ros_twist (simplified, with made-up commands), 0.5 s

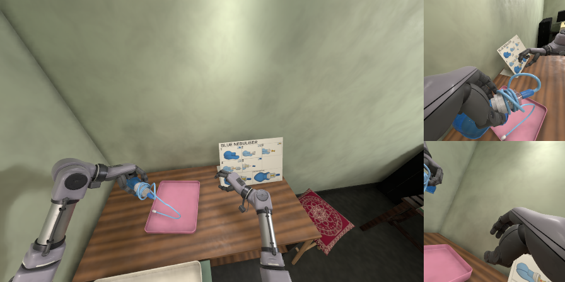R 677 17 194, 31 74 -60, 57 36 74, 38, tips 15 20 125, 23 73 125, 5 73 125, -11 40 66, -27 38 59. L 543 337 317, -7 -34 -94, -91 40 -8, 36, tips 14 -15 124, 23 -71 126, 5 -60 126, -12 -43 56, -28 -41 51. Base. Head 6 40. Camera 245 9 828, 76 8 -64, 10 -99 0

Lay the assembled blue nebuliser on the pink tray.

right_twist: {linear: {x: 0.000, y: 0.000, z: 0.000}, angular: {x: 0.00, y: 0.00, z: 0.00}}
right_gripper: {position: 0.038}
right_thumb: {thumb_x: 0.000, thumb_y: 0.000, thumb_z: 0.000}
right_index: {index_x: 0.000, index_y: 0.000, index_z: 0.000}
right_middle: {middle_x: 0.000, middle_y: 0.000, middle_z: 0.000}
right_ring: {ring_x: 0.000, ring_y: 0.000, ring_z: 0.000}
right_little: {little_x: 0.000, little_y: 0.000, little_z: 0.000}
left_twist: {linear: {x: -0.002, y: -0.049, z: -0.043}, angular: {x: -0.02, y: 0.00, z: 0.04}}
left_gripper: {position: 0.020}
left_thumb: {thumb_x: 0.000, thumb_y: 0.000, thumb_z: 0.000}
left_index: {index_x: 0.000, index_y: 0.000, index_z: 0.000}
left_middle: {middle_x: 0.000, middle_y: 0.000, middle_z: 0.000}
left_ring: {ring_x: 0.000, ring_y: 0.000, ring_z: 0.000}
left_little: {little_x: 0.000, little_y: 0.000, little_z: 0.000}
cmd_vel: {linear: {x: 0.000, y: 0.000}, angular: {z: 0.000}}
head: {pan: 0.00, tilt: 0.00}
